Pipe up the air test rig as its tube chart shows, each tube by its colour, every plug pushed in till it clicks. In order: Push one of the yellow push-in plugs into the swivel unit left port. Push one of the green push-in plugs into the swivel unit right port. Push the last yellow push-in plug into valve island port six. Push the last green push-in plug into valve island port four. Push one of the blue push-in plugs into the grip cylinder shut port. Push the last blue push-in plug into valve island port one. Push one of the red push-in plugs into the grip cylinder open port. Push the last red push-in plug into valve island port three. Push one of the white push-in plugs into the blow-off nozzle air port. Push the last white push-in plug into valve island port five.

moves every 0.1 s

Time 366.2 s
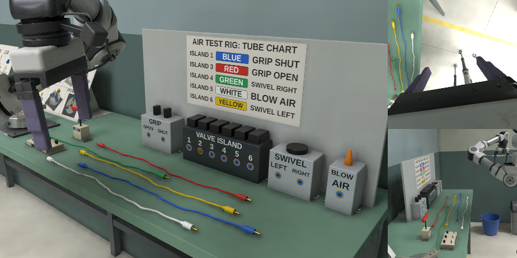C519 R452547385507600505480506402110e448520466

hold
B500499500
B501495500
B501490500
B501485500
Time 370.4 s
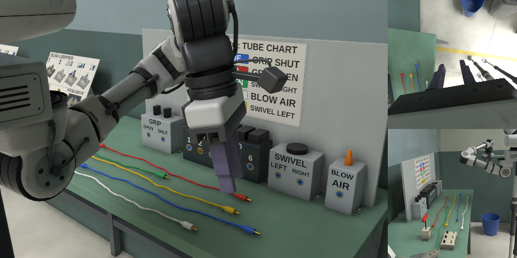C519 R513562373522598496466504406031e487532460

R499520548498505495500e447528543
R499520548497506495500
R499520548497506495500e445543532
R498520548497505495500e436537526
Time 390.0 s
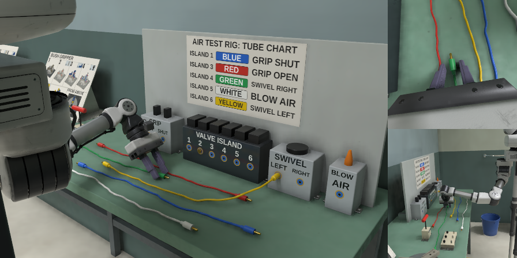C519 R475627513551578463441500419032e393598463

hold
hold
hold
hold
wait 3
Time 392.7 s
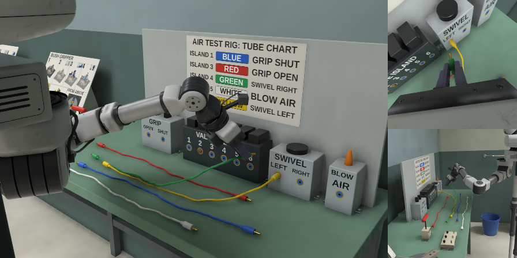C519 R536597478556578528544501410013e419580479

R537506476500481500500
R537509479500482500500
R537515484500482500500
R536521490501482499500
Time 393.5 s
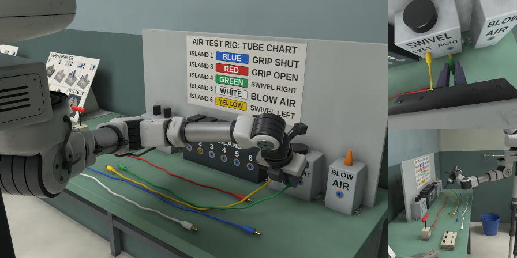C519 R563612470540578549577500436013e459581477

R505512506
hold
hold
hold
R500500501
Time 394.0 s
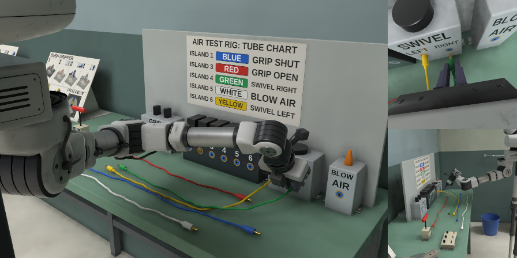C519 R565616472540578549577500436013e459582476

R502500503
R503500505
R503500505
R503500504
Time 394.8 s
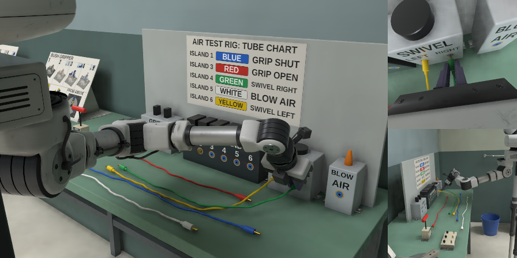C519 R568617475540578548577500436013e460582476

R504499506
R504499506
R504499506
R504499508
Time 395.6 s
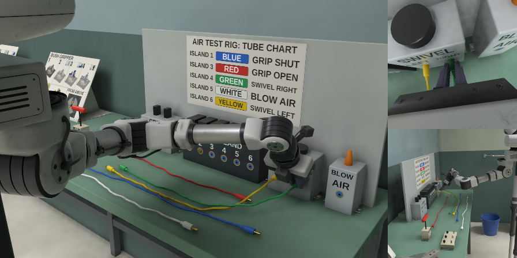C519 R569617477539579548577500436013e461581476

R499499500
R497499499
R497499498
hold
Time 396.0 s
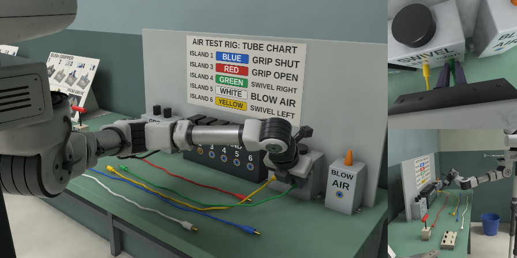C519 R569617477541577548577500436013e460582476

hold
R500499500500500500500
hold
hold
hold
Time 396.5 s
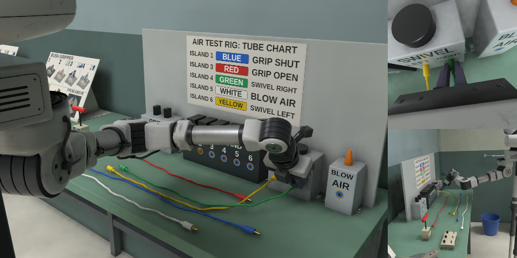C519 R569617477541578548577500436013e460582476

R499499500500500500519
hold
hold
hold
hold
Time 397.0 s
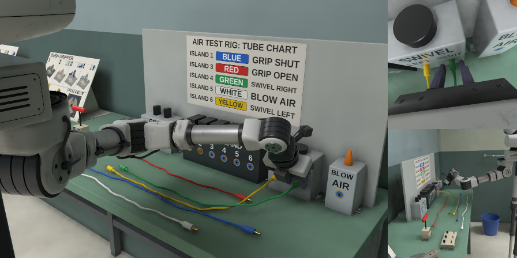C519 R569616477541578548577500436032e460581476

hold
R498497497
R493485491
R486472487500499500500
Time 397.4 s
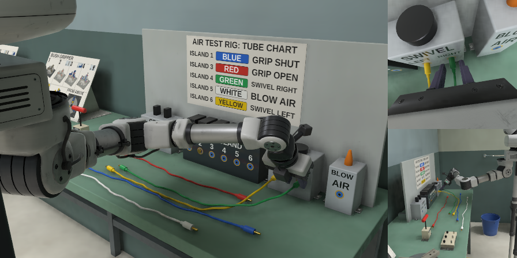C519 R568614475541578548577500436032e460580476

R475466489499496500500
R466470495499493500500
R457482506500489500500
R452492515500486501500e469486508
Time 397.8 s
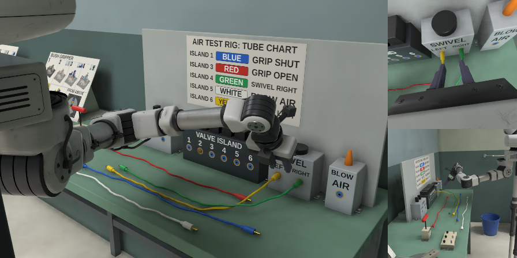C519 R553602473536577552582499443032e453576479

R451497520500484501500e464471509
R450499521500483500500e462466507
R449500520500483500500e462470504
R450500520499484501500
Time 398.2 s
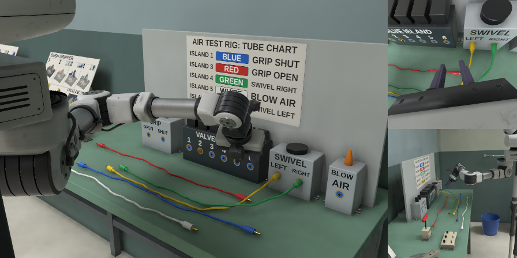C519 R532601482523577559594499465032e436564482

R451500520499484501500e462475499
R451500520500484500500e464471496
R450498520500484500500e464471493
R450499520500484500500e464483492
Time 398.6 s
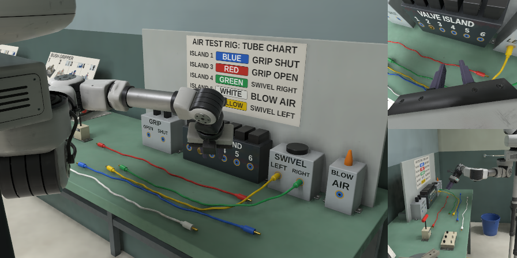C519 R510601490508578562599499488032e420553480

R450499520500484500500e465486490
R450500519500484501500e467479488
R450500520500484501500e467483487
R451499520500484500500
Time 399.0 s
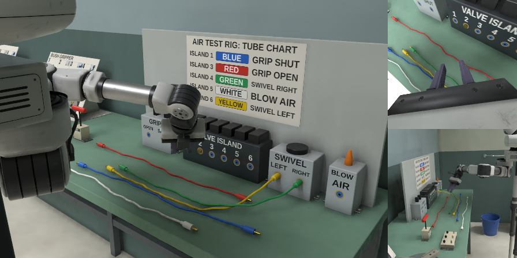C519 R491601498494578563600500509032e404546475

R451500519499484500500
R451500519500484500500
R450499520500484500500e471493483
R450499520500484500500e475481481
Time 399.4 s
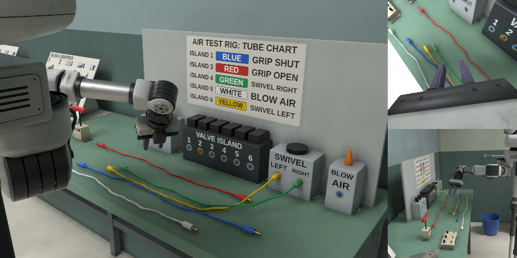C519 R470601506480578559595499533032e391545469

R450501519500485501500e477485482
R452506518500485501500e478497485
R454516518500484500500
R459525516500484500500
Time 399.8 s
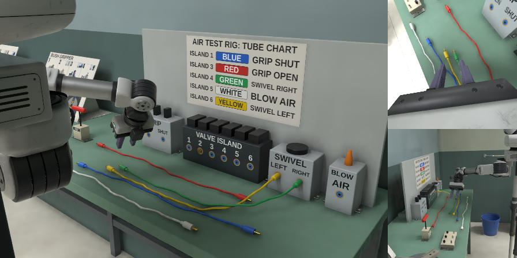C519 R446604515465578552583500556032e381543462

R467534513500486500500
R475537509500489501500
R484532506501493501500
R491523503
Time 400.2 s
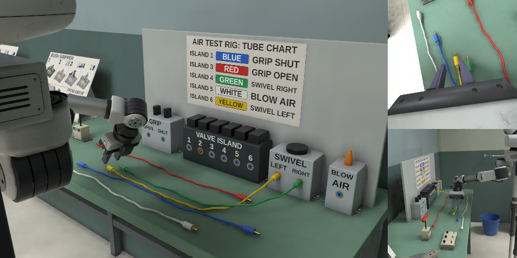C519 R435617520457578545572500569032e379551462

R496511501500500500500
R499503500
hold
hold
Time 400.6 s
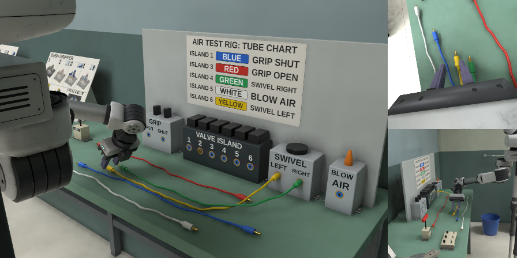C519 R434622520456578545572500570032e379553462

R506500503
R511500506
R509501505
hold
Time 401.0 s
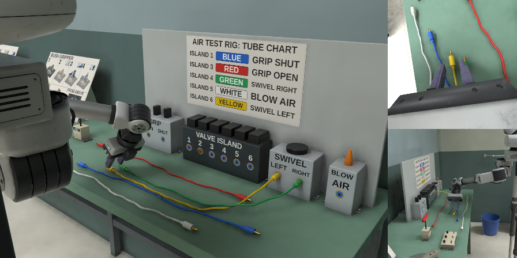C519 R437622522456578545572500570032e382553464

R500500500501501500500
hold
R500500500500500500500
R500500500500500500495
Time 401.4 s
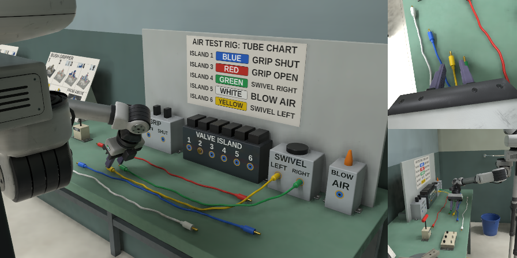C519 R437622522457578546572500569032e381553464

R499500502500500500500
R497501504
R497501505
R497501505
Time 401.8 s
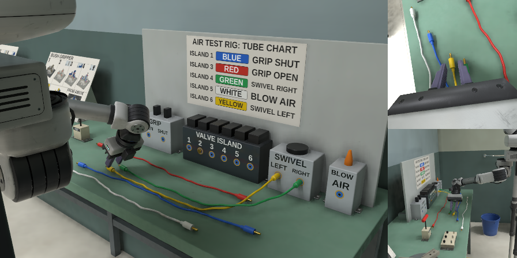C519 R436622523457578545572500569027e381553464

R497501504
R497502504
R497503504
R498504502
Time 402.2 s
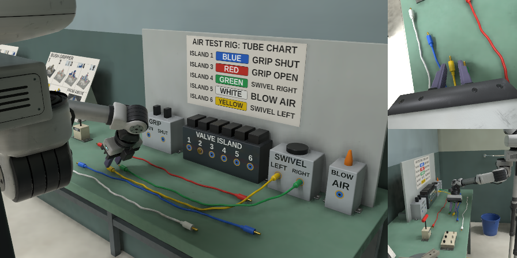C519 R435623525457578546572500569027e381554464

R499505500
R500505500
R500505500
R500506500
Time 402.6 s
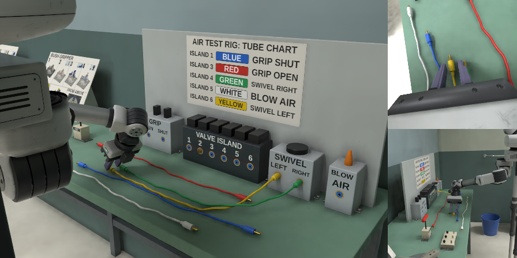C519 R435626525457578546572500569027e381555464

R500506500
R500500500
hold
hold
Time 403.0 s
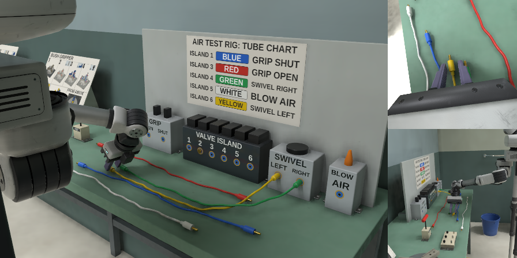C519 R435626525457578546572500569027e381555464

hold
hold
hold
R501500500500500500473
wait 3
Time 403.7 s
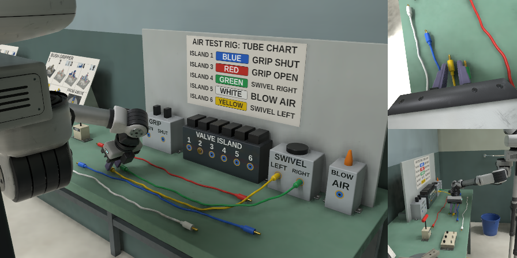C519 R435626525457578546572500569016e381555464

hold
hold
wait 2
R504487499
R508473498
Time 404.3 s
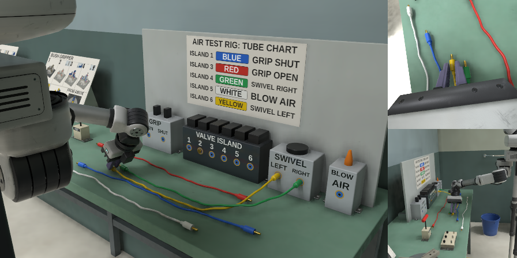C519 R435625525457578545572500569013e381554464

R512461497499502500500
R514454496499506500500
R514450496500511500500
R514450496500514500500
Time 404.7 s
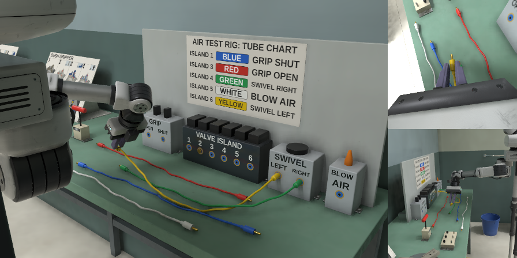C519 R441605523461578549578500562013e381544462

R516451496500516500500
R519453495500516500500
R524458492500516500500
R532464488500516500500
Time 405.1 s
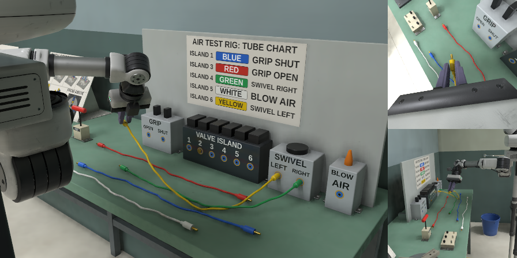C519 R449585521474578557591500542013e380534458

R540475485500516500500
R545487483500516500500
R547497482500517500500
R548504481500517500500
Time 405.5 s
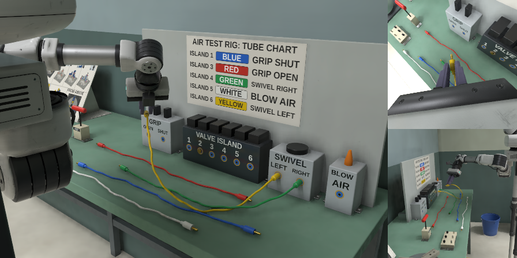C519 R468578513488577562598501518013e386531461

R547507481499516500500
R547508481499516500500
R547508480500516499500
R548508480500517499500
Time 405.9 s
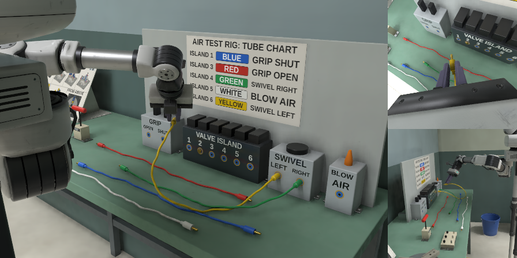C519 R488581505503578563600501494013e397532468

R548508480500517500500
R547508481500516500500
R547509481500516500500
R547512482500517499500
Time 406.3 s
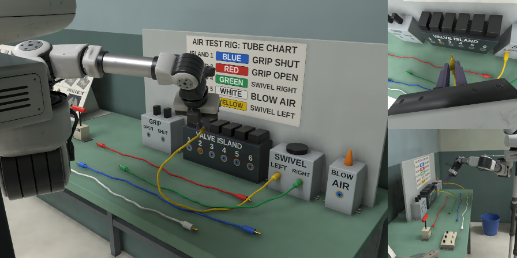C519 R509584496519578560595501469013e409534474

R545519487500517499500
R541527492500516500500
R534535498500516500500
R527541504500516500500
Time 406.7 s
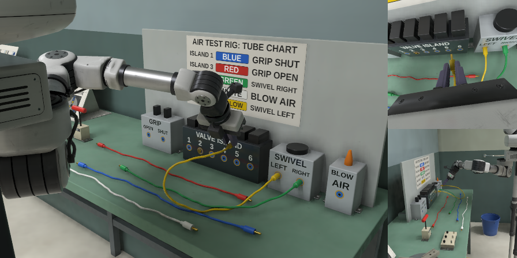C519 R525593492531578554586501449013e420542478

R519544510500512500500
R512544512500508500500
R508536510
R504525508
